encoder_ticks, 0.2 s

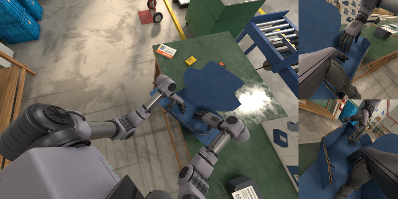R joints 29 -8 69 32 -94 -81, 540 -99 835, 1 3 -100, 3 100 3, 96, tips 15 -12 123, 26 105 124, 5 107 125, -16 106 122, -40 102 103. L joints 15 -7 93 37 -100 -11, 449 69 877, -51 -40 -76, -76 61 19, 96, tips 14 12 123, 26 -104 125, 5 -107 126, -16 -106 122, -39 -101 104. Torso joints 510. Base. Camera 198 41 1597, 25 27 -93, 73 -68 0
2378,1963,2838,2413,982,1121,96,15,-12,123,26,105,124,5,107,125,-16,106,122,-40,102,103,2220,1964,3105,2469,905,1927,96,14,12,123,26,-104,125,5,-107,126,-16,-106,122,-39,-101,104,510,0,0,2048

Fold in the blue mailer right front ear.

2378,1956,2820,2387,995,1121,96,13,-12,123,26,105,125,5,105,127,-16,106,122,-40,102,103,2255,1942,3042,2395,861,1949,96,13,11,124,26,-106,125,5,-107,126,-16,-106,122,-40,-102,104,509,0,0,2048
